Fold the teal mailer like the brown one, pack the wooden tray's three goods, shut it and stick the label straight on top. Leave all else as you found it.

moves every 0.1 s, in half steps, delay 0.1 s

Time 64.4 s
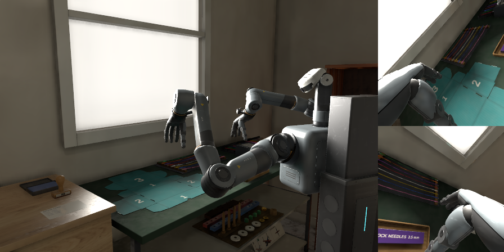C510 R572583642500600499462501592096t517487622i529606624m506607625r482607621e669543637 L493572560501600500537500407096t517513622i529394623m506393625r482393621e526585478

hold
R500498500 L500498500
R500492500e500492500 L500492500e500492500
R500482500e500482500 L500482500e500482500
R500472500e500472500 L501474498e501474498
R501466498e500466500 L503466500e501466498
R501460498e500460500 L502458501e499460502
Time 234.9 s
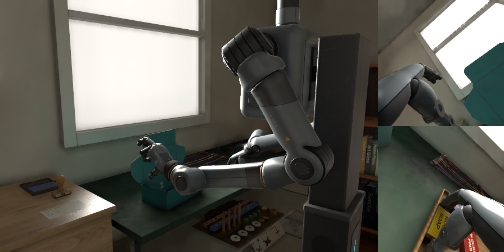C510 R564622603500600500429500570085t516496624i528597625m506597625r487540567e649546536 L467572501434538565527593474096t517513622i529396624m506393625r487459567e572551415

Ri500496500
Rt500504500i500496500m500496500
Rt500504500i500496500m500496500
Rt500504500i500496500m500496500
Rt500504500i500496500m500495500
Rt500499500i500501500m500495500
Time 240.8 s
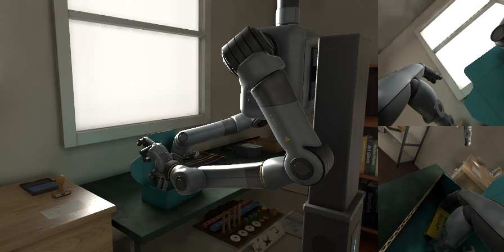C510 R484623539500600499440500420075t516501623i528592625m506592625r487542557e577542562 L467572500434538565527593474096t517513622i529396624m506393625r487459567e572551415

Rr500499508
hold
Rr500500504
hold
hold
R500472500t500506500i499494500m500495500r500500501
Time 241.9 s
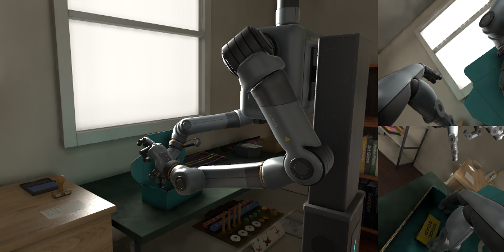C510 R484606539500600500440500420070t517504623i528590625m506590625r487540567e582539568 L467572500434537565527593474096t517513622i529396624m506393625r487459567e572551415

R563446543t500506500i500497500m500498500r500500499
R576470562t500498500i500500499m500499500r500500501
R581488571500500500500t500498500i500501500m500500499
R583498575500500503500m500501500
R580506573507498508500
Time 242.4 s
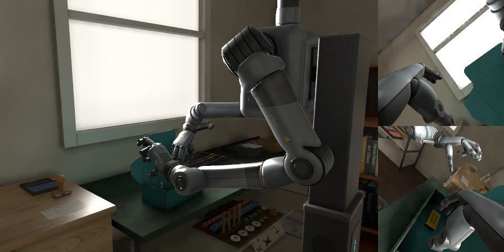C510 R503592554499600501440500420064t517507624i527588625m506587624r487540567e605532579 L467572501434537565527593474096t517513622i529396624m506393625r487459567e572551415

R579510571511496512500
R579514574515496517500
R579514574515496520500
R580516573516496518500
R579516571515496517500e572456494
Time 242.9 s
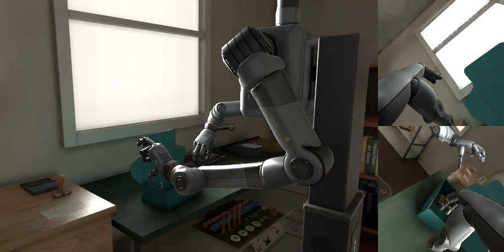C510 R522595573486598510442500418066t517506624i527588625m506588625r487540567e625526579 L467572500434537565527593474096t517513622i529396624m506393625r487459567e572551415

R577514570511496512500
R577510567508496506500
R582508567500498500500
R588508569495498493500
R593506573492498488500
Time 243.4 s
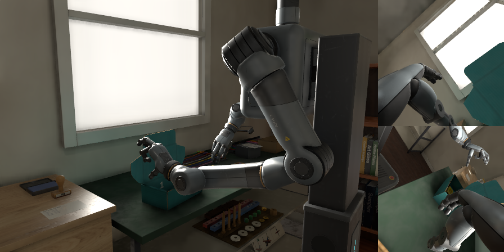C510 R544598592476596517445501416066t517506624i527588625m506588625r487540567e641515577 L467572500434537565527593474096t517513622i529396624m506393625r487459567e572551415

R596506573490498484500
R593504570487498481500
R588504566485498480500
R580502560488498480500
R566504549490500481500
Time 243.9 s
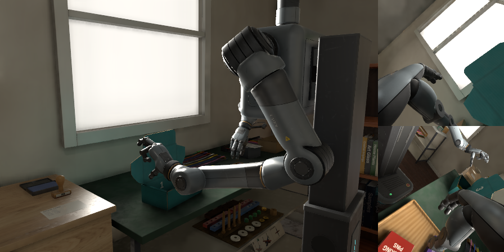C510 R572599612491599505447500415066t517506624i527588625m506588625r487540567e641512578 L467572501434538565527593474096t517513622i529396624m506393625r487459567e572551415

R546504535491500485500
R529502521495500491500
R515500510
Re496496505
R500500500
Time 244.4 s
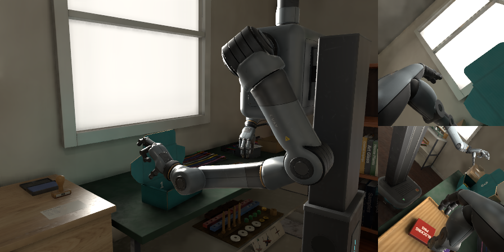C510 R581600619500600500447500415066t517506624i527588625m506588625r487540567e638513580 L467572501434538565527593474096t517513622i529396624m506393625r487459567e572551415

hold
R500506500
R500534497
R501562496
R501572496
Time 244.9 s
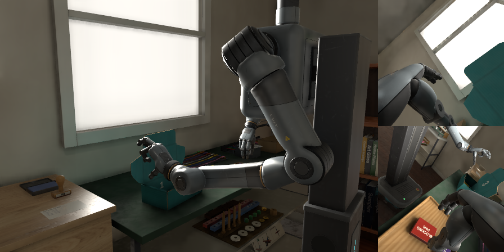C510 R582605619500600500447500415066t517506624i527588625m506588625r487540567e635517579 L467572500434538565527593474096t517513622i529396624m506393625r487459567e572551415

R500566497500498500500
R500556497
R500544500
R500530500
R500518500
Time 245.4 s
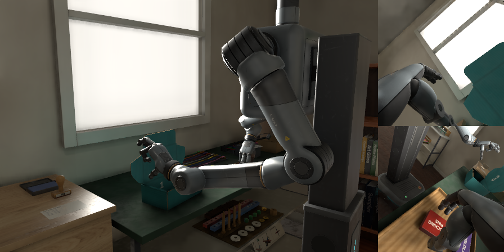C510 R582620618500600499448499415066t517506624i527588625m506588625r487540567e628525578 L467572501434538565527593474096t517513622i529396624m506393625r487459567e572551415

R500510500
hold
hold
hold
Rt500504500i500495500m500495500
hold
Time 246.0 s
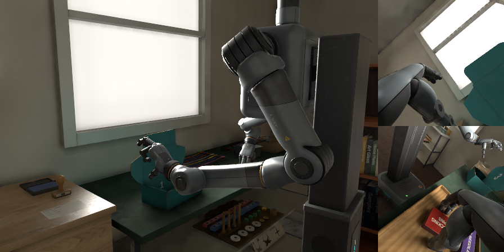C510 R582622618500600500448500415066t517506624i527588625m506588625r487540567e627526578 L467572501434538565527593474096t517513622i529396624m506393625r487459567e572551415

R500502500t500504500m500495500
Rt500504500i500495500m500495500
Rt500504500i500495500m500495500
Ri500495500m500495500
Rt500504500i500495500m500495500
